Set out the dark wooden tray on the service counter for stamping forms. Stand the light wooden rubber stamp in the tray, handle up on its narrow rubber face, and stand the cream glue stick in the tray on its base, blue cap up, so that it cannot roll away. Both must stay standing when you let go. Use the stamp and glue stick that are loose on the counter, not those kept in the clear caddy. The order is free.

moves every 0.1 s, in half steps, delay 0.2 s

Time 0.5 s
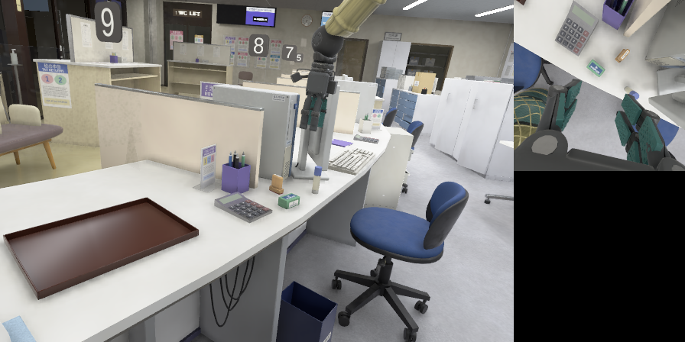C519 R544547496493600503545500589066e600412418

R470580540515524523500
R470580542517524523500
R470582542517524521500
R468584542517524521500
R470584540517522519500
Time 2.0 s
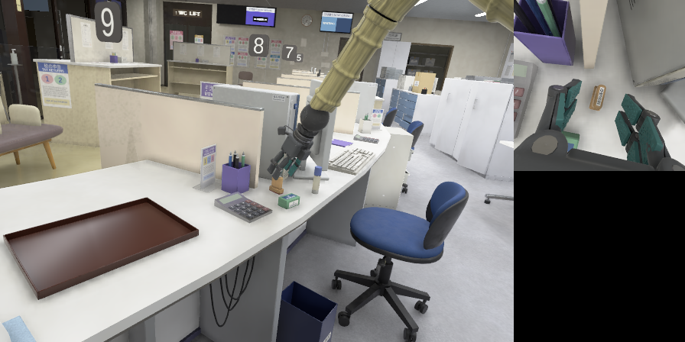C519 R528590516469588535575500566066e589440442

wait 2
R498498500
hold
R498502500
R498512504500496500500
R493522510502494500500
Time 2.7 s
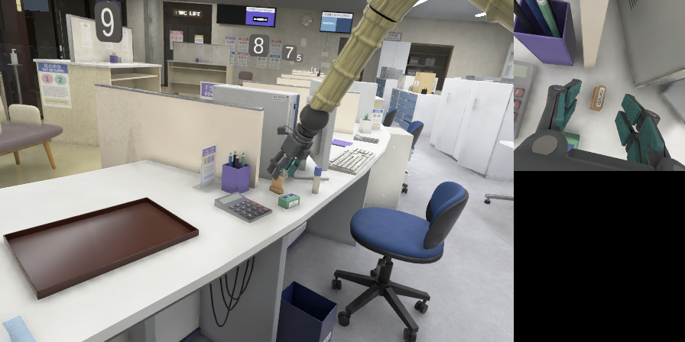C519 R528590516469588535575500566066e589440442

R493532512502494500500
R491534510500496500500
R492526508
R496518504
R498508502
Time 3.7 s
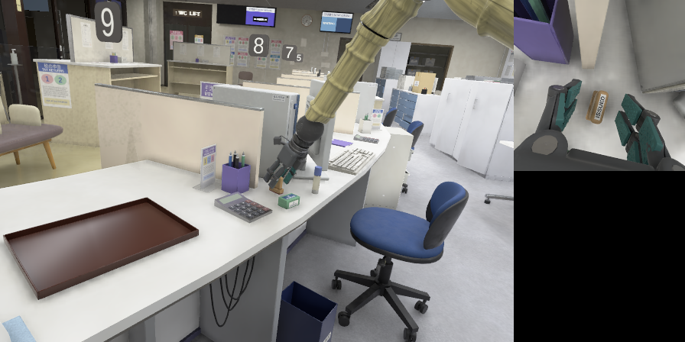C519 R526599520468588534572500569066e588449448

R500500498500500500466
hold
hold
R500496500
R498488498500500500495
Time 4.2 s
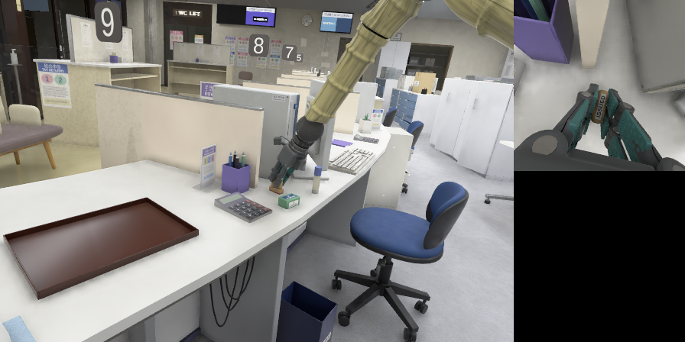C519 R526599520468588534572500569015e588449448

R496478496
R492468492
R489460487
R483452483
R479450479
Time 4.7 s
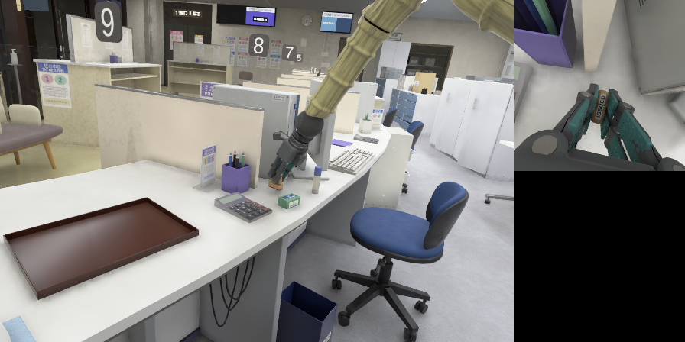C519 R524593518468588534572500569015e588444444

R481458481
R487472487
R494488494
R498496498
hold
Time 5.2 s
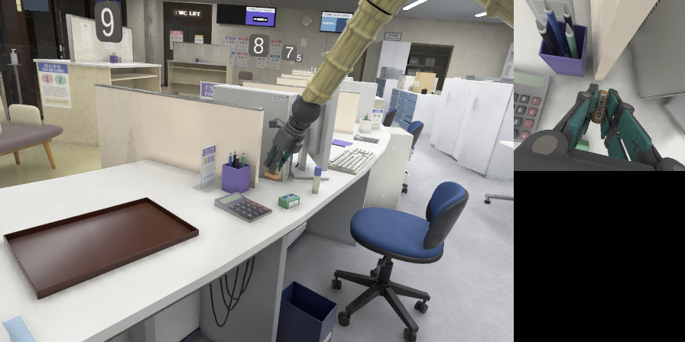C519 R520584514468588534573500569015e585438438

hold
R489500483500498500500
R476500467500496500500
R459498444502492500500
R446498423500490500500
R439498412500488500500
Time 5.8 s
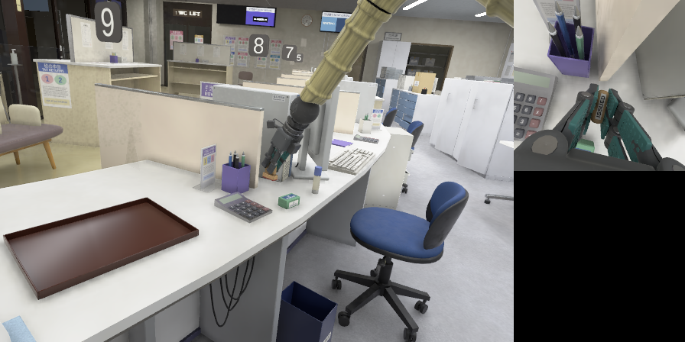C519 R516584510467588533571500570015e582437434

R433498410500488500500
R433500412500488500500
R433500414500488500500
R431498414498488500500
R431498416498488500500
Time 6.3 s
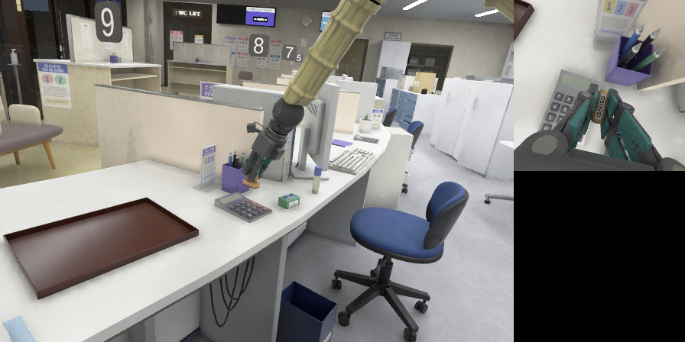C519 R499584487464588530563499578015e570435422

R427498418500486500500
R426500420500488500500
R422500419500488500500
R422500421500488500500
R420498425500488502500
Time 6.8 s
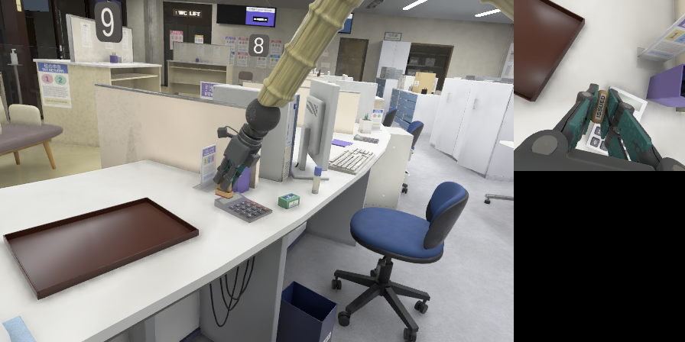C519 R479584464461589525554499584015e558436407

R418498427500488502500
R418500429500488500500
R416500431500488500500
R412498433500488502500
R409498437500488502500e459534452
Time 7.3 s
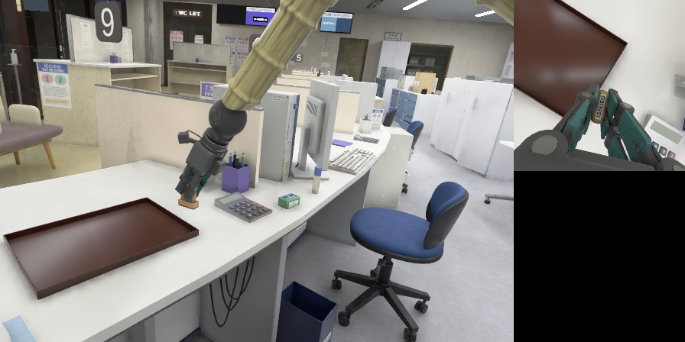C519 R456584444459589521544499590015e547442393

R409498441500490500500
R407502441500490500500
R409504441500488502500
R411510443500488502500
R415520447500490502500
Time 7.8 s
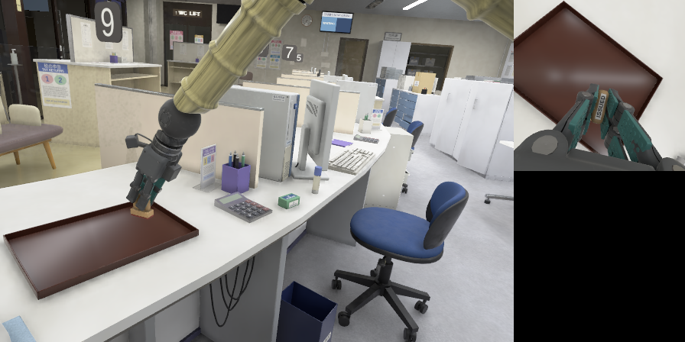C519 R431585428457589517534499594015e535453380

R421530449500490502500
R440538463
R465542480500496502500
R484538491
R496532498
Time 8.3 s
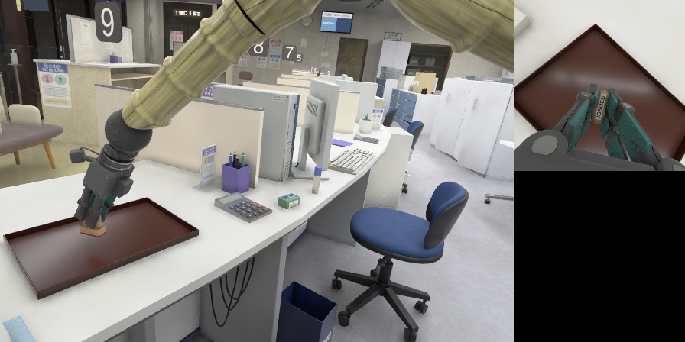C519 R411592415455589513527499596015e526470374

R500524500
R502518500
R502508500
hold
R502510500
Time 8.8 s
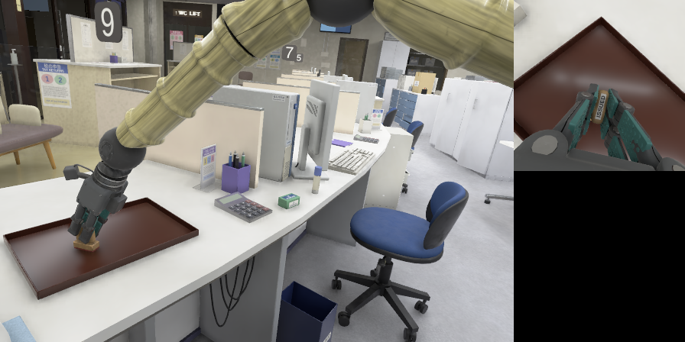C519 R410598414454588512526500597015e525474375

hold
R502510500500500500537
hold
hold
R500498500500500500500
hold
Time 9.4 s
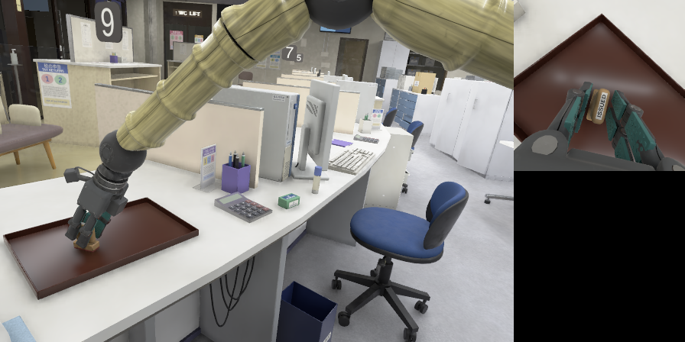C519 R410600415455588512526500597053e525474375

hold
hold
hold
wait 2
R506482498500500500523
R514460497
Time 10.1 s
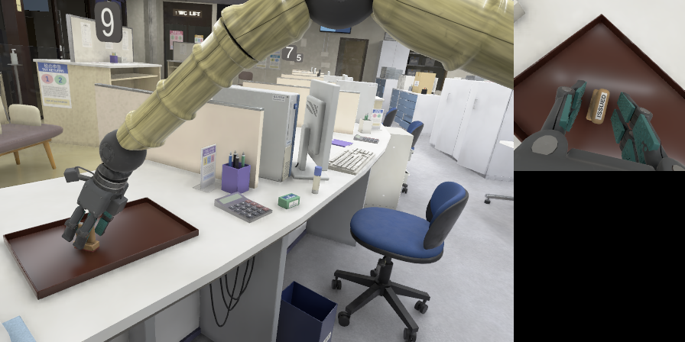C519 R410600414455588512526500597052e525474375

R524432497
R538418500500502500500
R557424517500508500500
R574440534500514498500
R583458549500520498500
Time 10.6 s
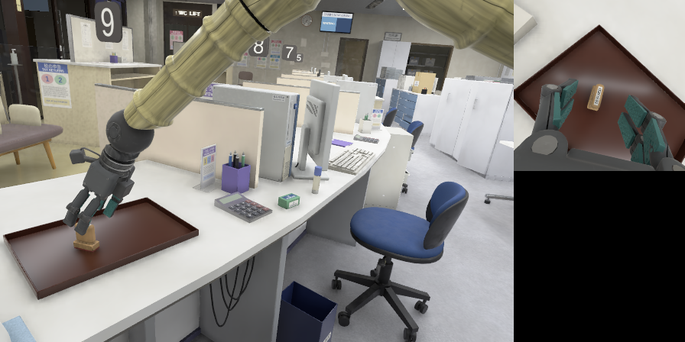C519 R417585415454588513527500596075e532456374

R589472557498522498500
R591484561500522500500
R590492565500522500500
R590496565500524498500
R590496565500524498500
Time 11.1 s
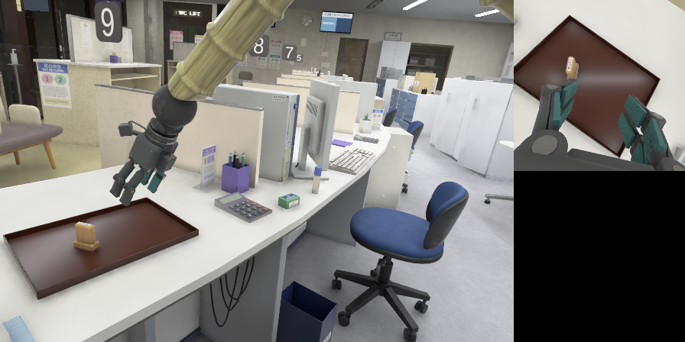C519 R440576428457588521544500590075e542441376

R589494563500524498500
R590496565500524498500
R588496565500522500500
R589496563500522500500
R591494563500524498500
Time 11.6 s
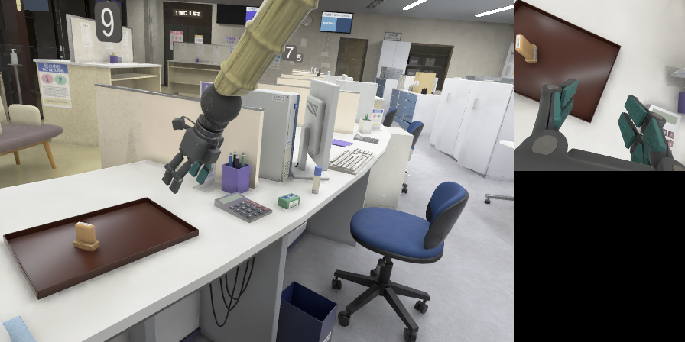C519 R465575446463588529563500578075e549433381

R589494563500524498500
R589496561500522498500
R589496563502522498500
R588496565502524500500
R589496561500524500500
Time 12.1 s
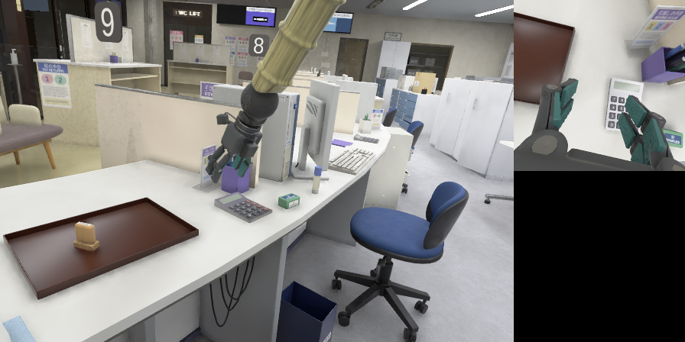C519 R489574463470588536578500563075e556428387

R589496561500522498500
R589494563500522498500
R589494563500524500500
R589494563502524500500
R589496563502522498500
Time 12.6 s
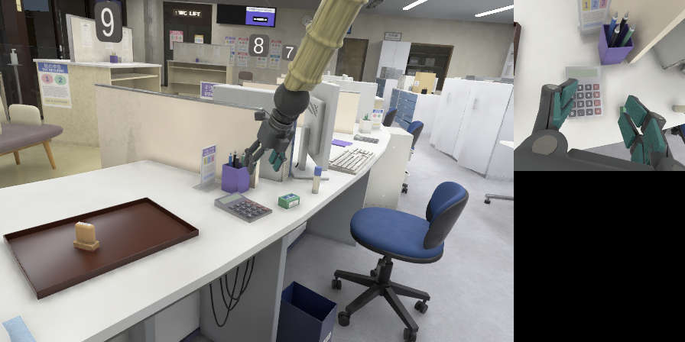C519 R514573480479588542589500545075e563424395

R589496561500522498500
R587496561500524500500
R589496563500524500500
R589500563500524498500
R587506563502524498500
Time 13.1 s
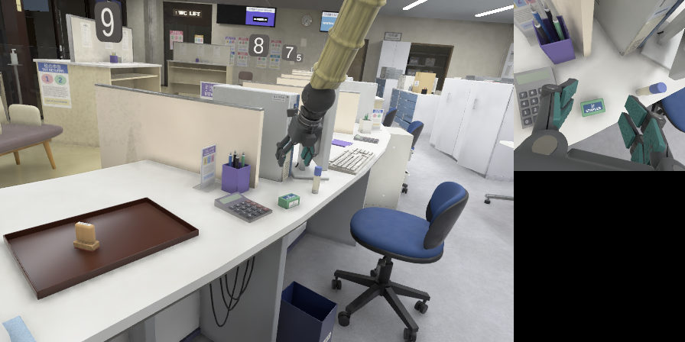C519 R538572497488588545597501524075e568424404

R579516563502526500500
R571526560500526500500
R544534543500520498500
R517534525502514498500
R502520508
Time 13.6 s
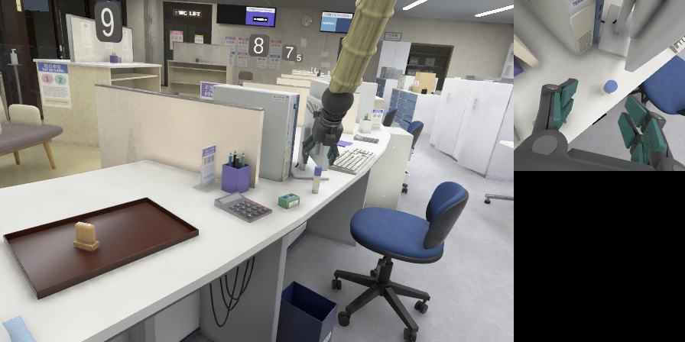C519 R560576514499588547600500501075e568431414

R500504500
hold
hold
R500518506
R503536514
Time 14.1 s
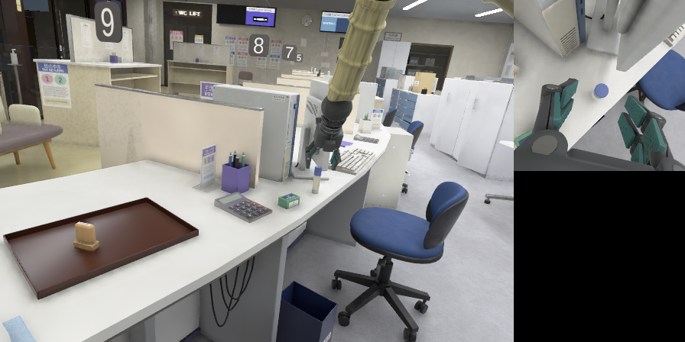C519 R561580516502588547600500497075e565434414

R503546518
R501546516
R499538512
R502526508
R502514504
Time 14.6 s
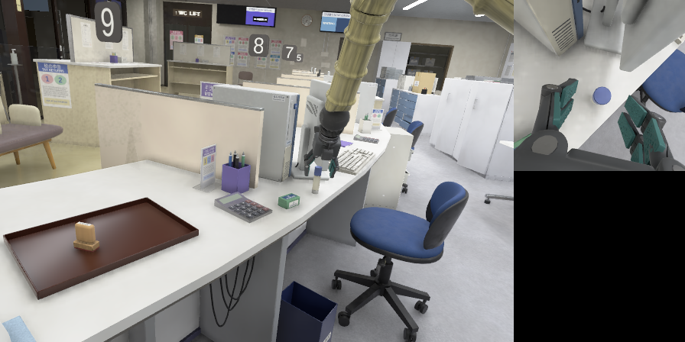C519 R561590520502588547600499497075e565442423

hold
hold
R498496498500500500460
R500498500500500500460
R500500500500500500460
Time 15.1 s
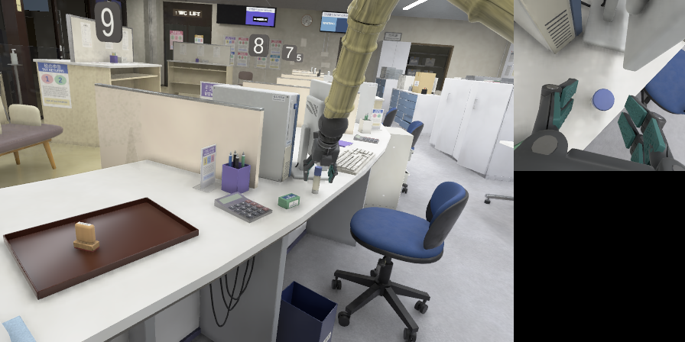C519 R561593521502588547600500497075e565444424

hold
R500498498
R500498498500500500460
R500498498500500500484
hold
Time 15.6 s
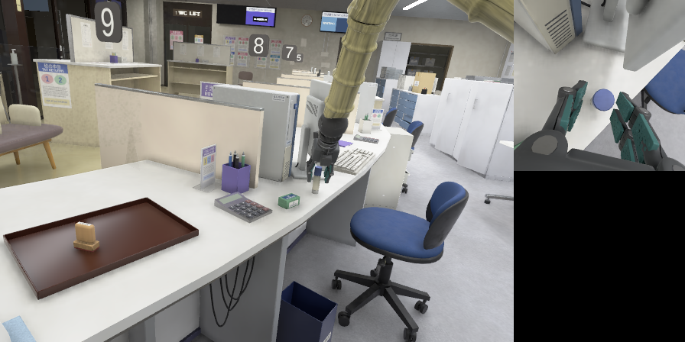C519 R561593521502588547600500497035e565444424

hold
hold
R500496500
R498490500
R496480498
R494470494
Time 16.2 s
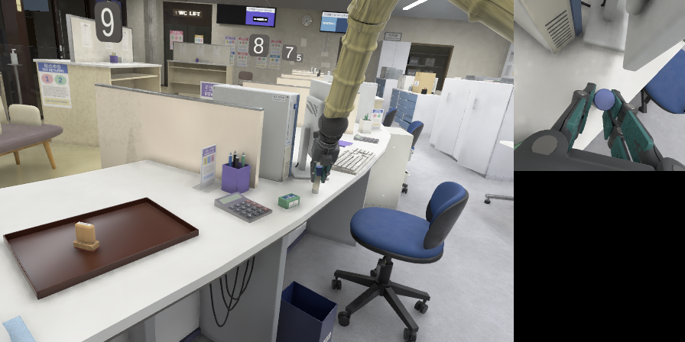C519 R561592521502588547600500497023e565443424

R489462489
R481454485e484478457
R475450483e481478449
R479458483e482484457
R485470489e488490469
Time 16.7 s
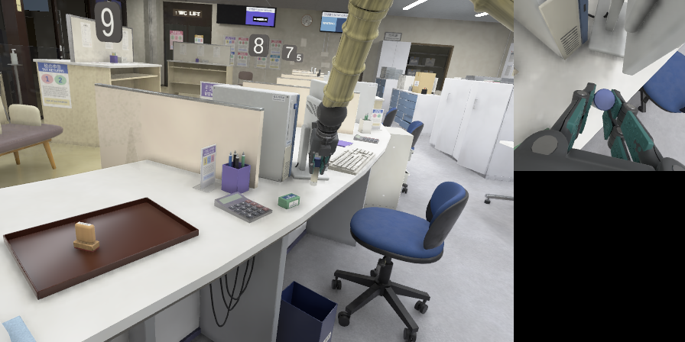C519 R557582518502588547600500497023e562438415

R492486496e495494486
R498496498e498498496
Re498500500
hold
hold
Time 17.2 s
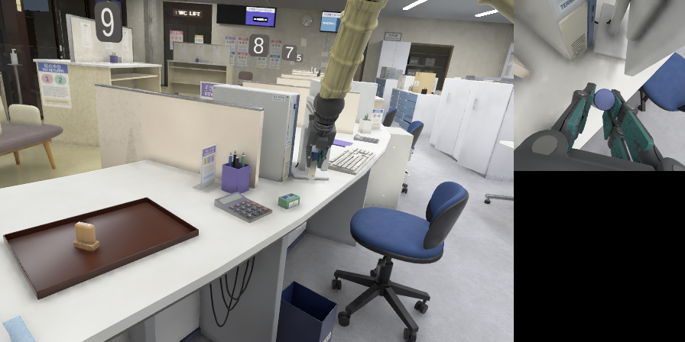C519 R555578517502588547600500497023e560436410

R485496489500496500500
R467494478500490500500
R442488461500484500500
R423484448500478500500
R413484439500476500500
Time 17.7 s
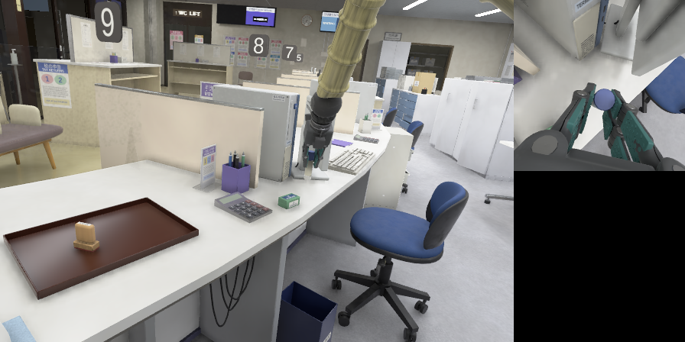C519 R548577512499588547600500504023e560434407

R411486437500474500500
R409486439500474502500
R409486439500474502500
R409488437500474500500
R409490437500474500500
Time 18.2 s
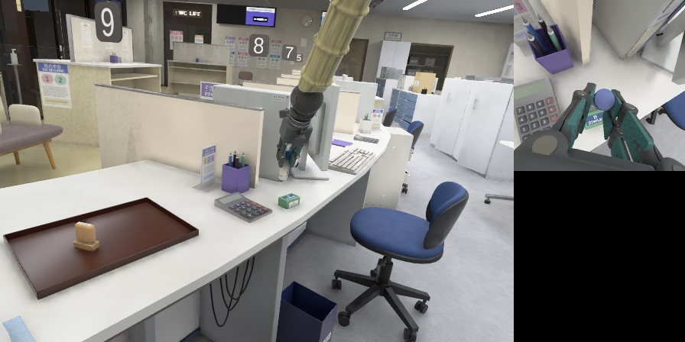C519 R524573496487588546596500527023e558430397

R409490439498472500500
R409492439498472500500
R409494437500474502500
R409496437500474502500
R409498437500474500500
